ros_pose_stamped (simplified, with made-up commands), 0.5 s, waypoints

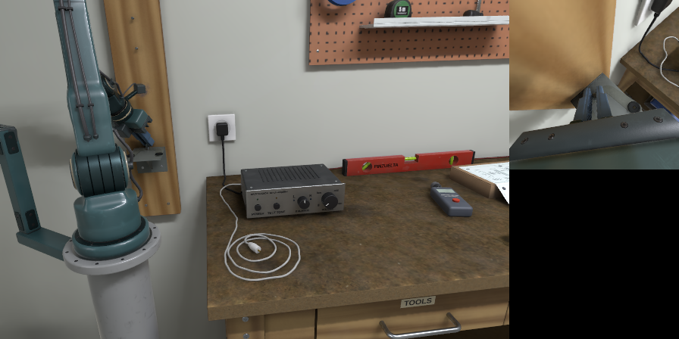R 332 221 1007, 64 5 -76, 8 -100 0, 10. Camera -396 -538 1271, 82 46 -34, 48 -88 -3
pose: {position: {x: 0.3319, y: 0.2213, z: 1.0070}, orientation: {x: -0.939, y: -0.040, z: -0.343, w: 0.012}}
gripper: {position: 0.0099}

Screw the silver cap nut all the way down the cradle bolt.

pose: {position: {x: 0.3318, y: 0.2214, z: 1.0051}, orientation: {x: -0.934, y: 0.100, z: -0.340, w: -0.033}}
gripper: {position: 0.0071}
